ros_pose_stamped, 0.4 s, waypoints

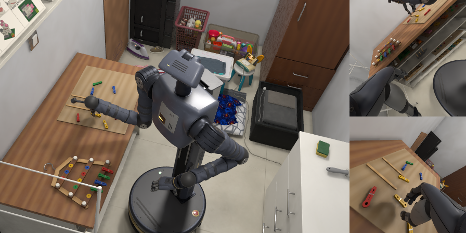R 234 -495 72, 1 0 -100, -69 -72 -1, 24, tips 15 27 125, 21 66 126, 4 66 125, -12 48 117, -21 39 60. L 199 138 35, 0 0 -100, -50 86 0, 96, tips 15 12 123, 21 -106 124, 4 -106 125, -13 -107 122, -28 -104 102. Base. Camera 870 747 1622, -49 -46 -74, -77 63 11
right_pose: {position: {x: 0.2338, y: -0.4950, z: 0.0723}, orientation: {x: -0.928, y: 0.373, z: -0.005, w: 0.004}}
right_gripper: {position: 0.0240}
right_thumb: {thumb_x: 0.0152, thumb_y: 0.0273, thumb_z: 0.1245}
right_index: {index_x: 0.0206, index_y: 0.0663, index_z: 0.1257}
right_middle: {middle_x: 0.0039, middle_y: 0.0664, middle_z: 0.1250}
right_ring: {ring_x: -0.0119, ring_y: 0.0484, ring_z: 0.1170}
right_little: {little_x: -0.0212, little_y: 0.0391, little_z: 0.0597}
left_pose: {position: {x: 0.1991, y: 0.1379, z: 0.0352}, orientation: {x: 0.260, y: -0.966, z: 0.001, w: 0.001}}
left_gripper: {position: 0.0960}
left_thumb: {thumb_x: 0.0151, thumb_y: 0.0120, thumb_z: 0.1231}
left_index: {index_x: 0.0211, index_y: -0.1057, index_z: 0.1242}
left_middle: {middle_x: 0.0040, middle_y: -0.1062, middle_z: 0.1253}
left_ring: {ring_x: -0.0125, ring_y: -0.1069, ring_z: 0.1215}
left_little: {little_x: -0.0281, little_y: -0.1044, little_z: 0.1022}
base: {forward: 0.0000, left: 0.0000, turn_left: 0.000}

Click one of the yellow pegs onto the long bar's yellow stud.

right_pose: {position: {x: 0.2163, y: -0.5236, z: 0.0479}, orientation: {x: -0.886, y: 0.463, z: -0.001, w: 0.002}}
right_gripper: {position: 0.0243}
right_thumb: {thumb_x: 0.0150, thumb_y: 0.0270, thumb_z: 0.1248}
right_index: {index_x: 0.0206, index_y: 0.0662, index_z: 0.1257}
right_middle: {middle_x: 0.0039, middle_y: 0.0663, middle_z: 0.1250}
right_ring: {ring_x: -0.0115, ring_y: 0.0485, ring_z: 0.1169}
right_little: {little_x: -0.0211, little_y: 0.0390, little_z: 0.0600}
left_pose: {position: {x: 0.1989, y: 0.1373, z: 0.0350}, orientation: {x: 0.260, y: -0.966, z: 0.000, w: 0.001}}
